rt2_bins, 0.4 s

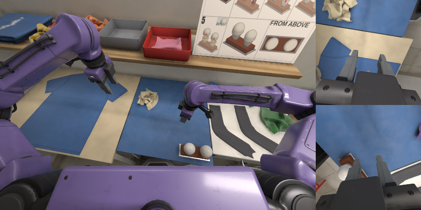R 369 -142 182, 0 0 -100, 89 -45 0, 36. L 433 202 354, 6 -1 -100, -98 19 -6, 45. Base. Head 0 57. Camera 119 0 694, 54 0 -84, 0 -100 0

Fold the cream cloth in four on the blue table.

0 135 140 119 128 128 119 159 128 132 111 128 129 128 133 128 128 128 128 128
